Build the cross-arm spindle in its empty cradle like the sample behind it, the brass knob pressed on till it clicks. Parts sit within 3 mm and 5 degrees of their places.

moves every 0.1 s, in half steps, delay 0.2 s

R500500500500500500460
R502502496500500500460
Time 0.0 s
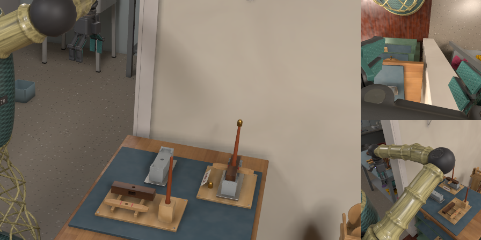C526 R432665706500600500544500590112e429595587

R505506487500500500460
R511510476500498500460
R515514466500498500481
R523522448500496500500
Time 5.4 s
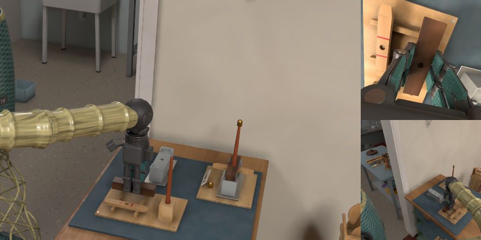C526 R485720594500600500525500597029e400642512

R517476536500538500500
R516476537500538500500
R516478537500538500500e523490525
R516482537500538500500
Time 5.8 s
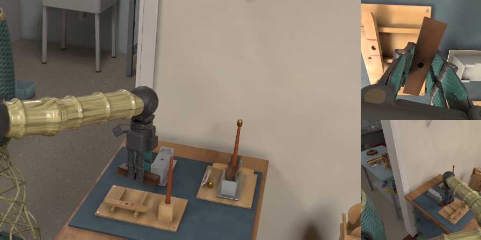C526 R488714602500600500550500587029e405638517

R516486534500538500500
R517488536501538499500
R517492536501536499500
R516496537500538500500
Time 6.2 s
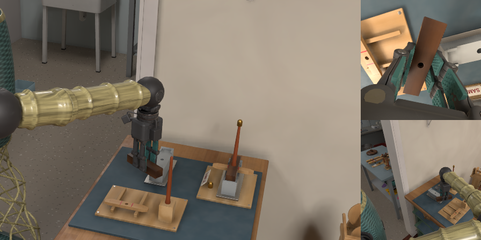C526 R492710610500600500573500569029e410635524

R516498537500538500500
R516500537500536500500
R516500534501538499500
R516502534501538499500
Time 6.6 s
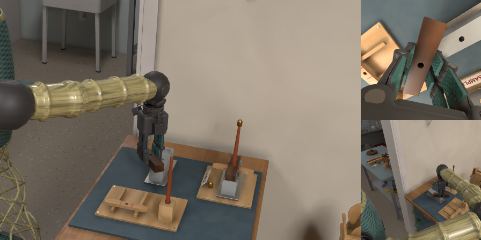C526 R496709618500600500589500545029e416633530

R516504534500538500500
R516506537500538500500e525506529
R516508537500538500500e523508527
R515510536500536500500e523498533
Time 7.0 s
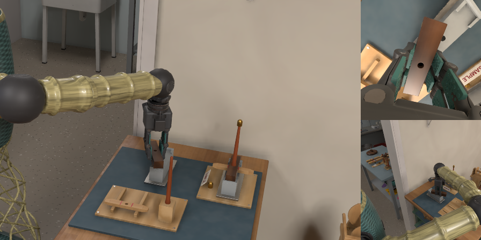C526 R499710625500600500598500518029e421631537

R516508534501536499500
R513506529501530499500
R508506520500520500500
R504504510500512500500
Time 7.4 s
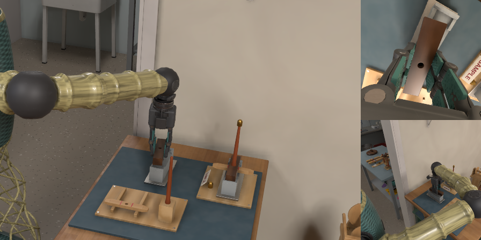C526 R503712633500600500599500489029e426632544

hold
R500498500
hold
hold
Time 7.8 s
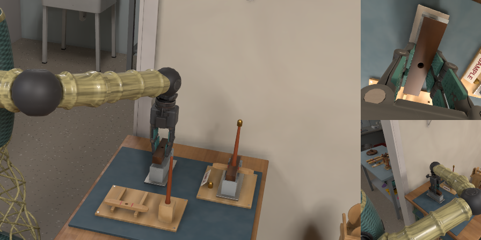C526 R504713636500600500598500478029e427632546

hold
R500502497501500504500
R502506496503500511500
R503508494504498513500
R503510494503498511500
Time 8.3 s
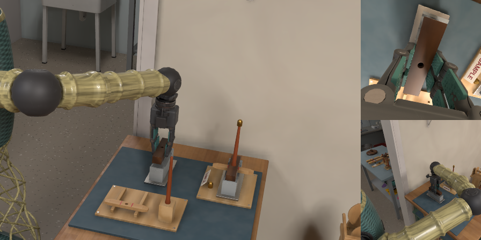C526 R504713636499600500598501479029e428632546

R503508494501500510500
R503510497501500510500
R503510500501500507500
R500500500500500500500
